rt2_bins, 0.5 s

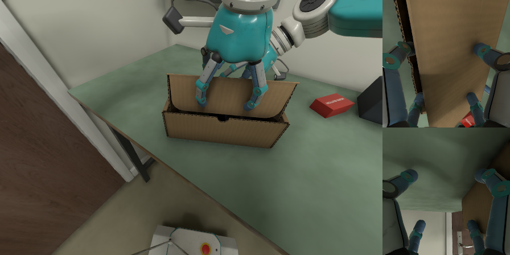R 543 -47 845, -2 66 -75, -72 51 47, 99, tips 0 -56 123, 57 0 124, 0 56 123, -56 0 123. L 396 -21 915, 22 0 -98, 69 71 15, 96, tips 0 55 123, 56 0 123, 0 -55 123, -55 0 123. Base. Head 8 48. Camera 154 11 1060, 66 9 -74, 14 -99 0

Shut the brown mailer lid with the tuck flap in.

0 128 128 128 128 128 128 54 128 128 128 128 128 128 128 128 128 128 128 128 126 129 125 128 124 128 56 128 132 129 130 128 128 128 126 129 125 128 129 128 128 128 128 128
